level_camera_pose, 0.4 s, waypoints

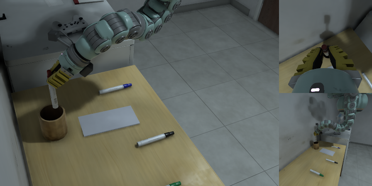R -216 566 703, -70 71 -7, -9 1 100, 12. Camera 1553, 4 66 75, 100 -5 0
R446641426430571493491501600012

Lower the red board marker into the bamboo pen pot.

R438648426430571493491501600007
